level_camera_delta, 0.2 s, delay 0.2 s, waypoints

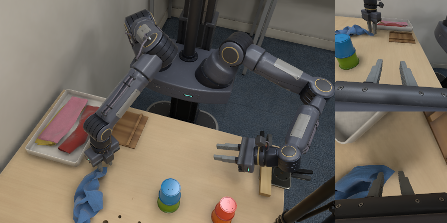R -174 960 542, -1 100 -1, 72 1 69, 30. L 226 854 546, -89 34 29, 31 0 95, 36. Base. Camera 988, 4 76 64, 100 -6 0

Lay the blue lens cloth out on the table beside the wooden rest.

R500514500500499500500 L500500500 B500499500
